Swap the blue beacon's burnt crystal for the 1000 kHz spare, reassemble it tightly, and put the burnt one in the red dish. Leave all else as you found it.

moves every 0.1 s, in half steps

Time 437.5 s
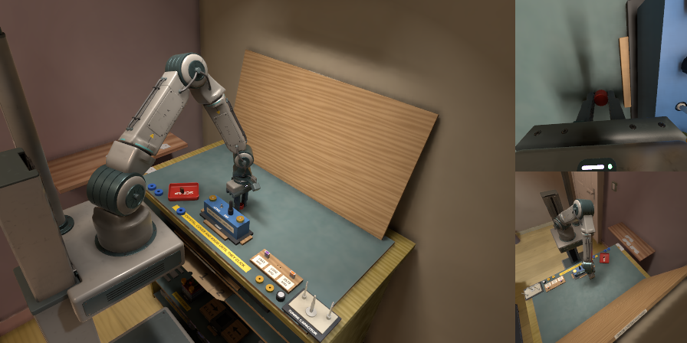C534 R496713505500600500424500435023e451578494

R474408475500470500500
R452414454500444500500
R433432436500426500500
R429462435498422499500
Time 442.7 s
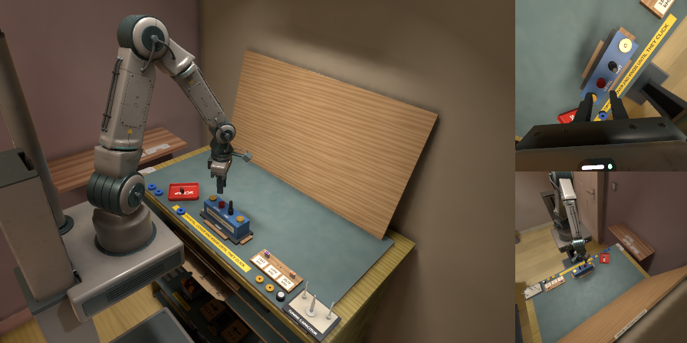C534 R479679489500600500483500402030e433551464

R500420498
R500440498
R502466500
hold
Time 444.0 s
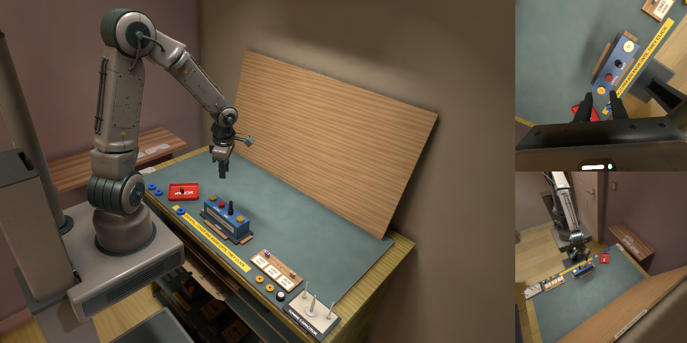C534 R481667494502600508479508402030e429546453

R528484551525514494500
R536480557527516492500e512500489
R543472562530520489500e513500487
R552466562532522488500e513498487
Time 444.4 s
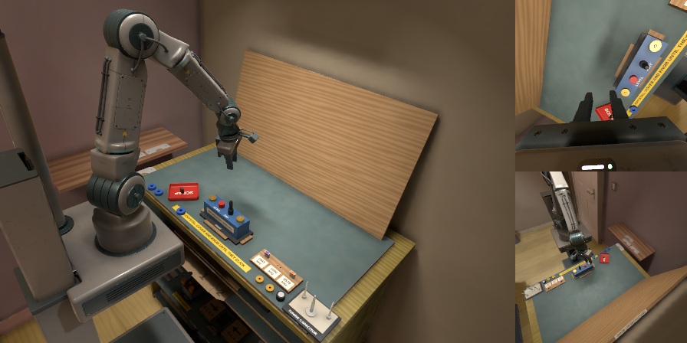C534 R488664505510596525470527409030e431546452

R558458562534526488500e513498487
R566450561536530485500e515498484
R574440554538532485500e514498480
R580432543537536483500e514498480
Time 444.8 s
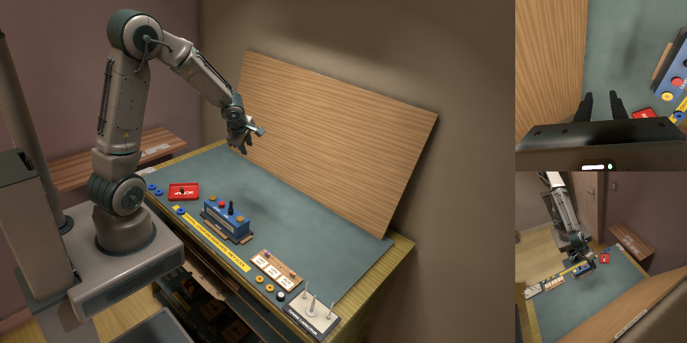C534 R502654518526586544456551426030e434546449

R586426533535540483500e511498479
R589422520535544483500
R592418507534548486500
R590418489532550488500e507498478
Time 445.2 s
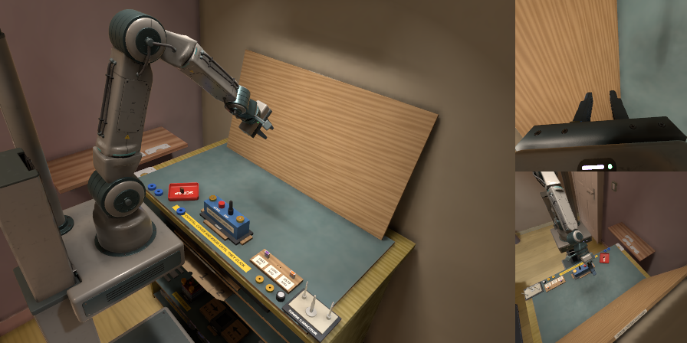C534 R520639522550570551445572457030e436546445

R585416478531552491500e508498473
R581422460527556492500e506496472
R572430448524556496500e503496477
R560438441523556501500e501496477
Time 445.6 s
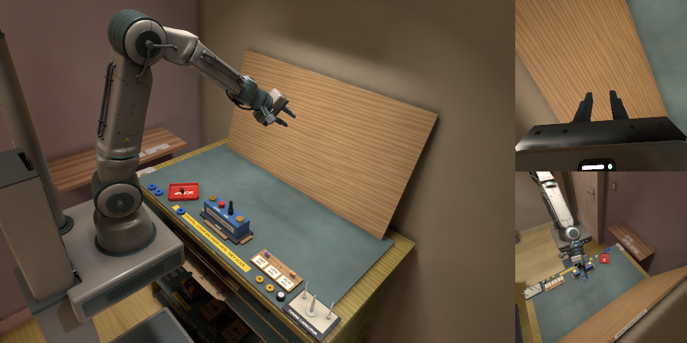C534 R537623515572557540440580494030e437545440

R546448434520556506500e501498477
R530460435514552509500e503498479
R514478447506544515500e510500481
R497498470496530519500e523504484
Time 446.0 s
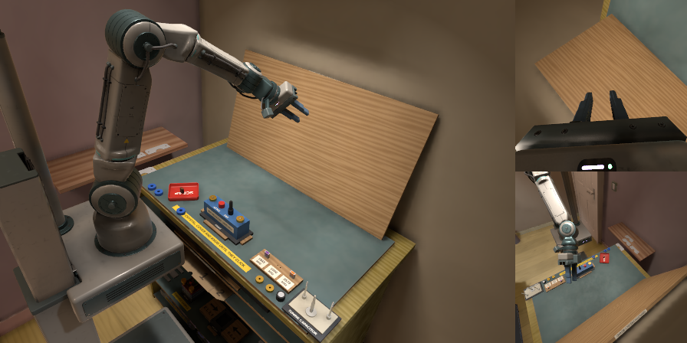C534 R543615502579559518439575525030e438545436

R481516498485510524500e538510485
R469526526477490526500e552514484
R459528545471474525500e562520483
R453524554471462523500e568524484
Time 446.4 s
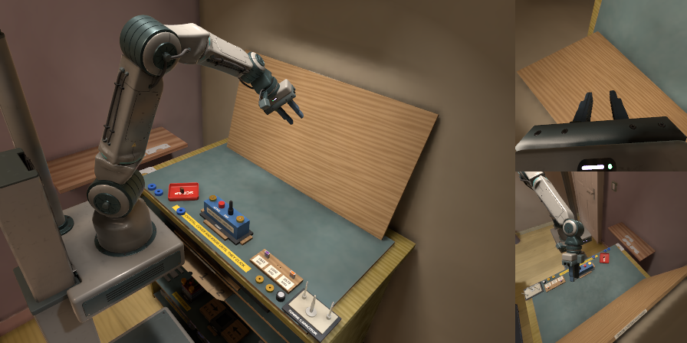C534 R538619505567573510426566512030e448548432

R452518557473454523500e570528482
R450508551476452522500e567530480
R453500544480452519500e561530479
R457490535483454516500e555530479
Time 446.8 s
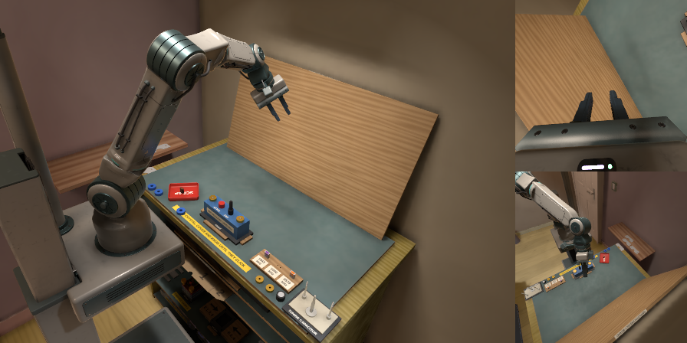C534 R528621516551585516419553476030e461553428

R461484526487456515500e551528480
R465480518491460512500e544528479
R470480513495464512500e537526481
R475480508496468509500e531522482
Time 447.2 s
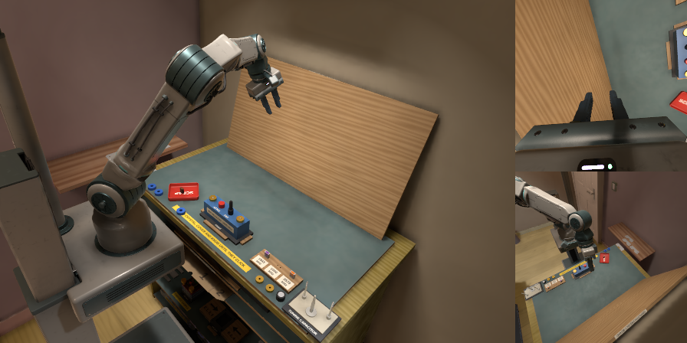C534 R520617520537590522425543450030e470559424

R479480505497474507500e525518486
R484482504497480507500e522516489
R488486501499484504500e517514492
R492492500499488502500
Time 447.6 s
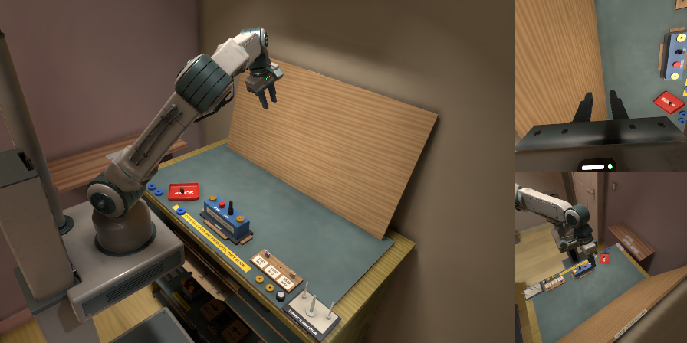C534 R517613521529592526432539437030e474562422

R496496499500494502500
hold
hold
R518492514503500497500
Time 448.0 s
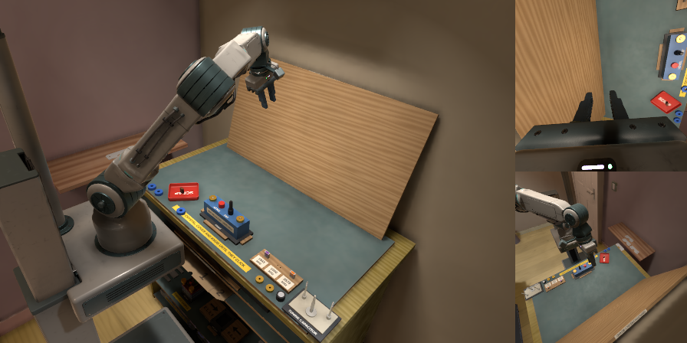C534 R516612521527592527434538436030e475563421

R538484532506500492500
R567474556511500487500
R590464577516500482500
R611454595522500478500
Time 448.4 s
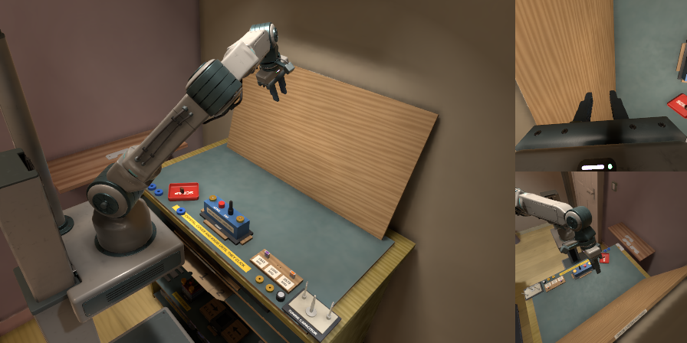C534 R529607531534588533437548439030e479566429

R621450603524500478500
R623452604523500476500
R618456600522502478500
R601464587516502482500
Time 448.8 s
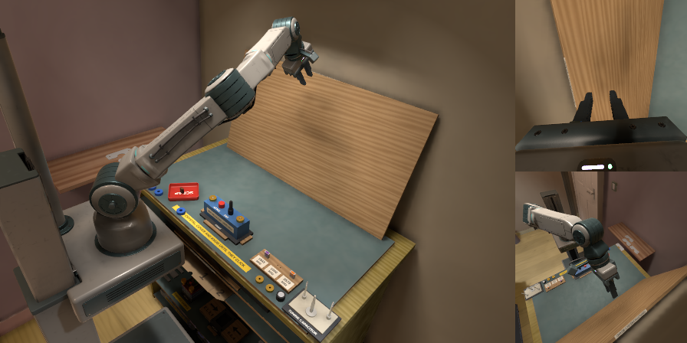C534 R553598552546576545445565447030e487577450

R581476571511500487500
R558498552506500492500
R542518537
R531528526
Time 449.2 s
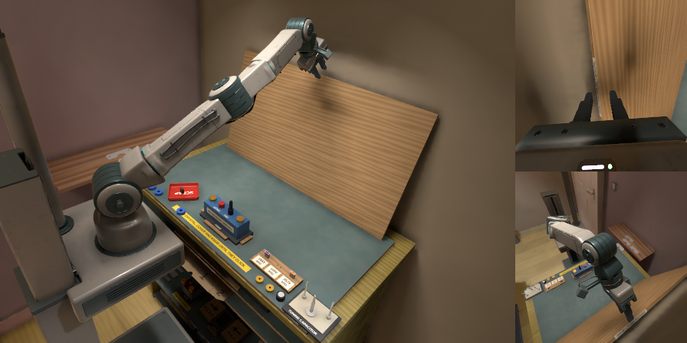C534 R566598563550571549449570450030e486589471

R521528518
R510516508
R503504503
hold
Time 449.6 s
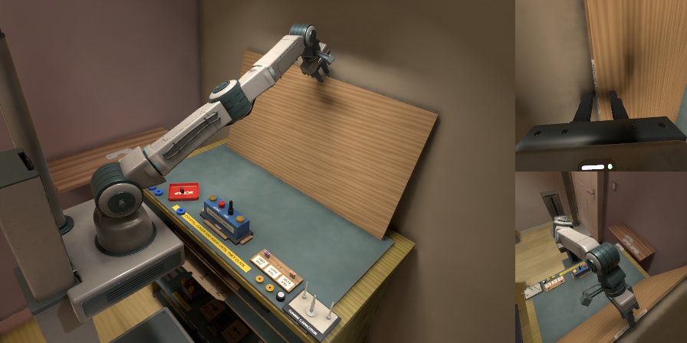C534 R569602566550571549449570451030e485593475

hold
R502502500
R501504498
R500508498
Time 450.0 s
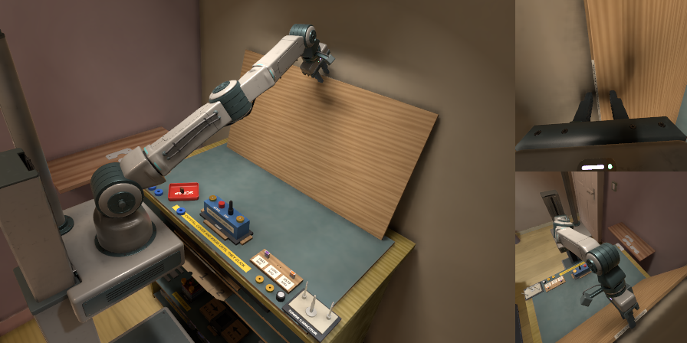C534 R569602566551571549449570451030e485593475

R500508500
R500508500
R500510500
R500510500
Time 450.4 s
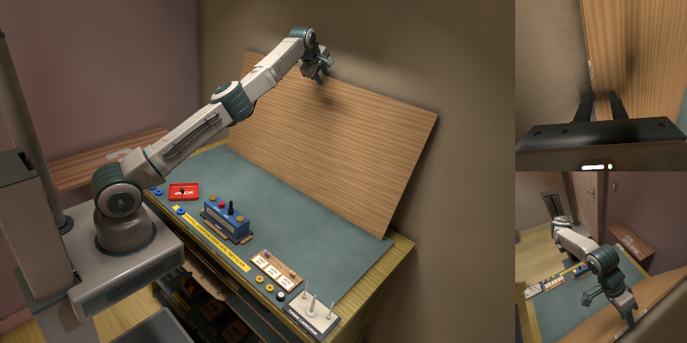C534 R569604566551571549449570451030e487592473

R500508500
R500512500500500500500
R500516500
R500500500500500500500
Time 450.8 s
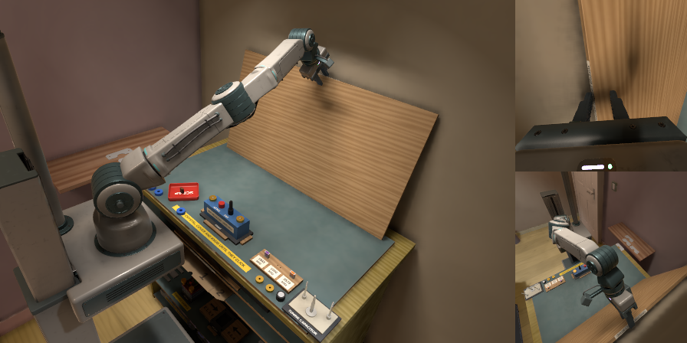C534 R569604566551570550450572451031e488592471

hold
hold
hold
hold
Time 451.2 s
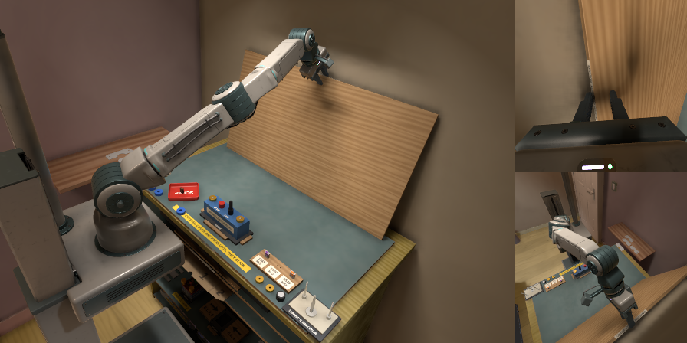C534 R569604566551570550450571451030e488592471

hold
R500506498499500502500
R499510496
R497512495
R491510490
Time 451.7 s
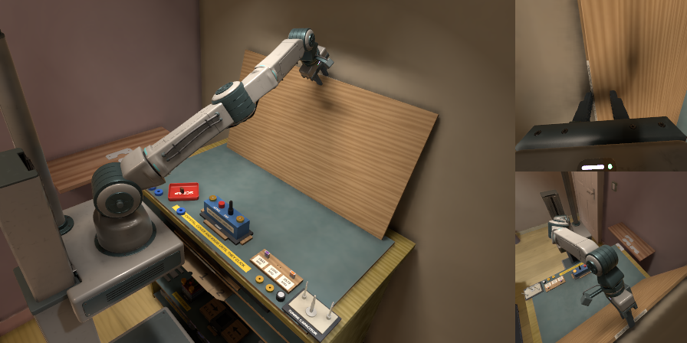C534 R568604566551570550450572451031e488591470

R486508485
R478506478
R473504472
R468504469
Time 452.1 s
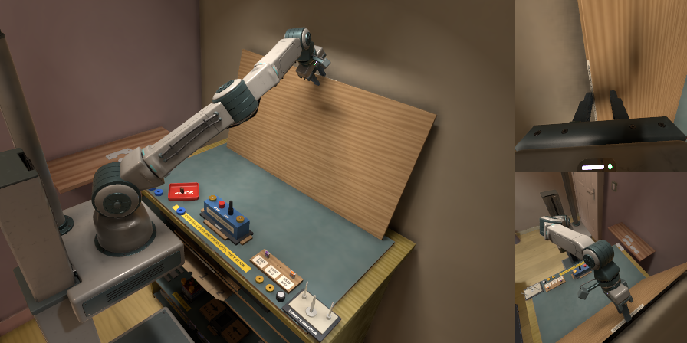C534 R564603562552569550450572452031e489586461

R467504467
R467506465
R467506465
R465508465
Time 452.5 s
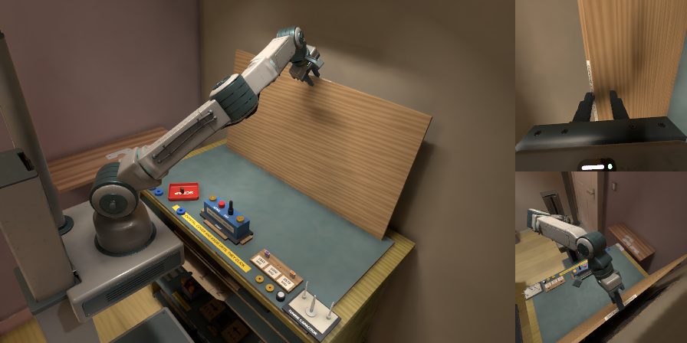C534 R557602555552569550450572452030e488579449

R467510467
R467510467
R467512467
R468512469
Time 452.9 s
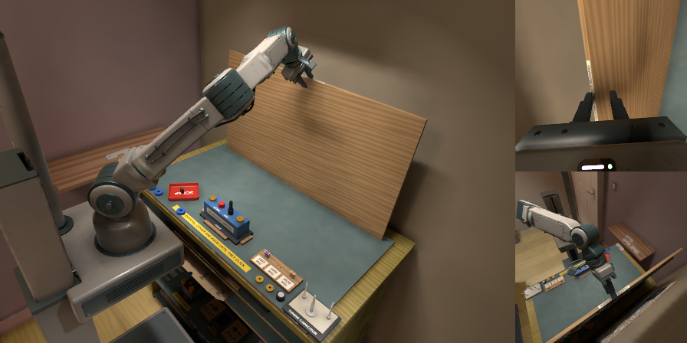C534 R550601548552569550450572452030e485573439

R473512472
R476512477
R484512483
R489510488
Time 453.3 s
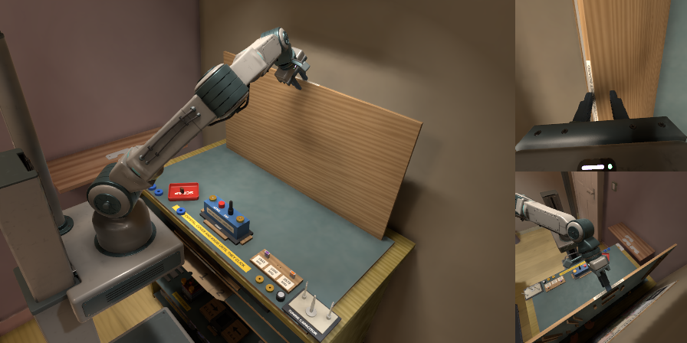C534 R545601543552569550450572452030e482569433

R492504492
R492498492497500503500
R492498492495500505500
R490500494494500508500
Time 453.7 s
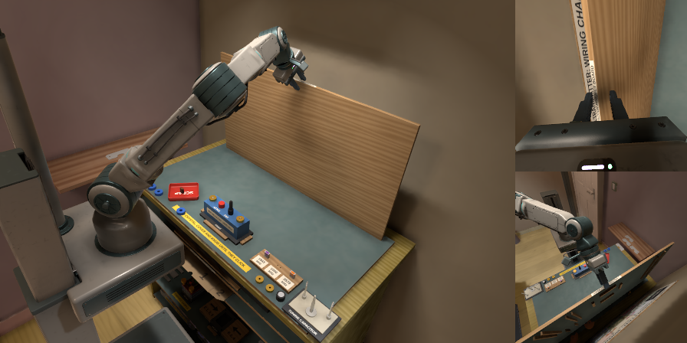C534 R544601541550571549449570450030e481568431

R492506494485500516500
R495512495476500522500
R490516492473500527500
R485520487473500527494
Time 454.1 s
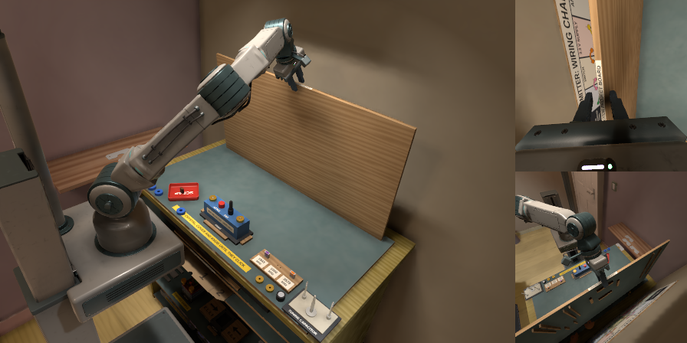C534 R542602539541582540441557443030e483571438

R479520480475500526500
R474520475475500524491
R468516469478500522500
R466514467482500519481
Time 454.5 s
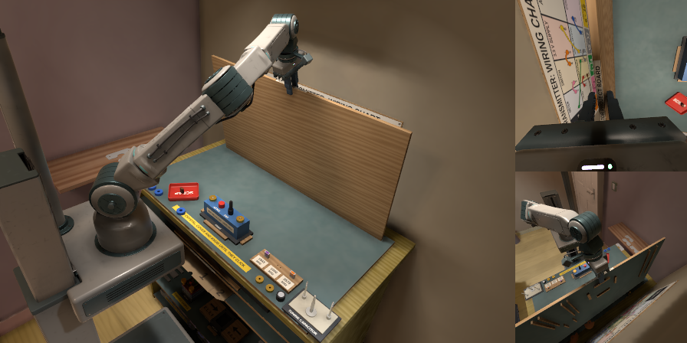C534 R536606534523595522432532434019e485574445

R471512472489500513500
R481510480495500505500
R492506492
hold
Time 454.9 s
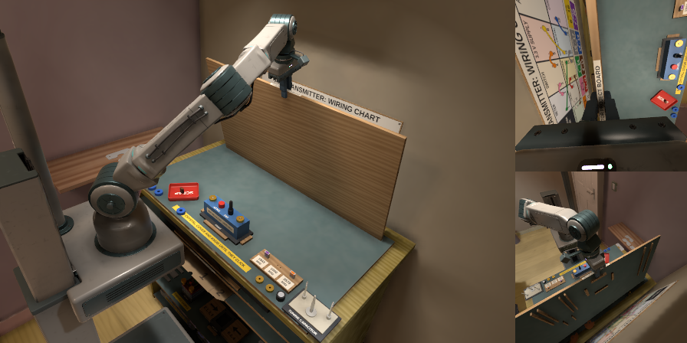C534 R531608529518597517430525433011e484572442

hold
hold
R497502497502500500500
R489506488503500497500
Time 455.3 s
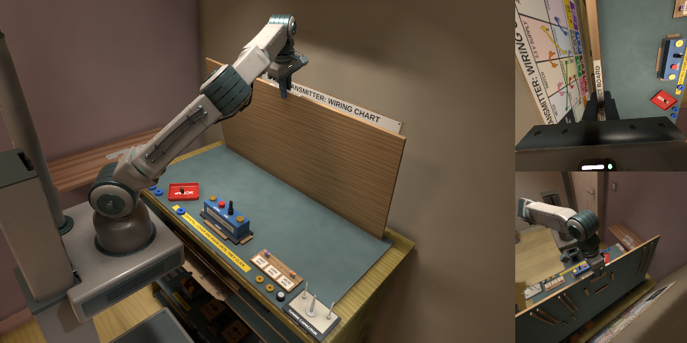C534 R531608529518597517431525433011e484572441

R473512472508500492500
R457520457511500487500
R444530443515500484500
R436538437516500482500
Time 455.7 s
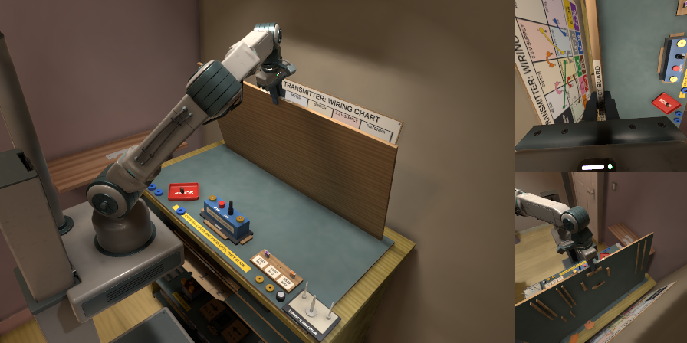C534 R522612521526593525433536435011e477565424

R435544433518500481500
R435548435518502481500e427470398
R444548443515502484500e435480417
R454544453513500487500e442486438
